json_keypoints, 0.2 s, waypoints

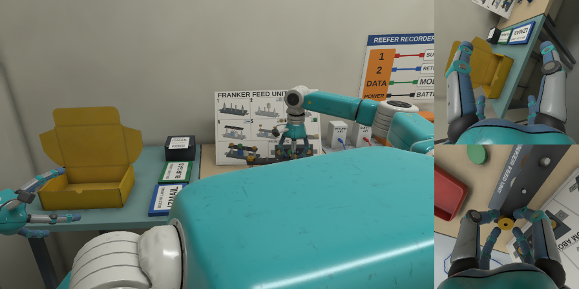R 577 -299 79, 0 -1 -100, 83 -56 0, 35, tips 0 -24 123, 24 0 123, 0 24 124, -24 0 123. L 373 426 182, 69 -62 -37, -71 -68 -19, 126, tips 0 73 123, 73 0 123, 0 -73 123, -73 0 123. Base. Camera -232 238 532, 88 -27 -40, -31 -95 -3
{"right": {"points": [576.5, -298.5, 198.7, 553.9, -283.9, 78.5, 599.7, -314.6, 78.8], "thumb": [0.0, -24.2, 123.3], "index": [24.2, 0.0, 123.1], "middle": [0.0, 24.3, 123.5], "ring": [-23.8, 0.0, 123.0]}, "left": {"points": [289.9, 500.3, 226.9, 320.9, 376.3, 168.5, 424.7, 475.4, 196.0], "thumb": [0.0, 72.7, 123.1], "index": [72.8, 0.0, 123.1], "middle": [0.0, -72.8, 123.1], "ring": [-72.8, 0.0, 123.1]}, "base": [0.0, 0.0, 0.000]}

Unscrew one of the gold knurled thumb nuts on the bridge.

{"right": {"points": [576.8, -298.4, 199.0, 563.0, -275.7, 78.9, 590.2, -322.6, 79.1], "thumb": [0.0, -23.8, 123.4], "index": [24.5, 0.0, 123.6], "middle": [0.0, 24.4, 122.9], "ring": [-23.6, 0.0, 123.3]}, "left": {"points": [290.5, 500.0, 227.2, 321.3, 375.9, 169.0, 425.3, 474.7, 196.7]}, "base": [-0.1, 0.0, 0.000]}
